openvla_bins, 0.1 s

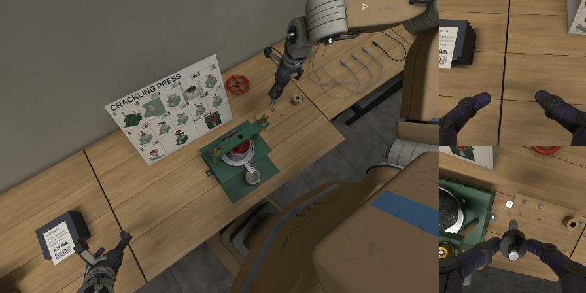R 194 -184 693, -1 33 94, 67 -69 25, 26, tips 0 -20 146, 0 22 146. L -309 277 591, -33 -7 94, 77 -59 22, 52, tips 0 35 146, 0 -34 147. Base. Camera 855, 1 -34 -94

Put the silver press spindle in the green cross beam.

114 136 114 129 124 117 22 128 128 128 128 128 128 128 128 128 128 128 128 107 128 128 128 128 128 128 128 128 128
